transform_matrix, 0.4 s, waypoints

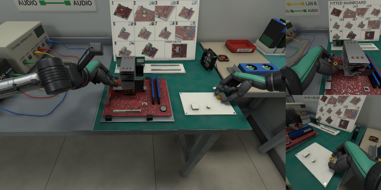R 553 -307 22, -11 57 -82, 95 30 9, 12, tips 15 27 124, 15 64 126, 6 44 74, -10 40 66, -21 39 59. L 576 93 75, 24 -53 -81, -95 -31 -8, 5, tips 18 -32 125, 16 -59 126, 7 -45 63, -10 -43 56, -22 -42 51. Base. Camera 190 -2 403, 70 -2 -72, -2 -100 1
right matrix: -0.297 0.949 -0.108 0.553 0.765 0.304 0.568 -0.307 0.572 0.086 -0.816 0.022; gripper: 0.012; thumb: 0.015 0.027 0.124; index: 0.015 0.064 0.126; middle: 0.006 0.044 0.074; ring: -0.010 0.040 0.066; little: -0.021 0.039 0.059
left matrix: 0.206 -0.949 0.237 0.576 -0.788 -0.305 -0.535 0.093 0.580 -0.077 -0.811 0.075; gripper: 0.005; thumb: 0.018 -0.032 0.125; index: 0.016 -0.059 0.126; middle: 0.007 -0.045 0.063; ring: -0.010 -0.043 0.056; little: -0.022 -0.042 0.051
base: 0.000 0.000 0.000

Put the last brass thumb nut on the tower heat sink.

right matrix: -0.297 0.949 -0.108 0.554 0.765 0.304 0.568 -0.308 0.572 0.086 -0.816 0.022; gripper: 0.003; thumb: 0.015 0.032 0.124; index: 0.016 0.056 0.126; ring: -0.010 0.041 0.065
left matrix: 0.206 -0.949 0.237 0.577 -0.788 -0.305 -0.535 0.094 0.580 -0.077 -0.811 0.075; gripper: 0.000; thumb: 0.018 -0.041 0.122; index: 0.017 -0.050 0.123; middle: 0.007 -0.045 0.064; little: -0.022 -0.042 0.050
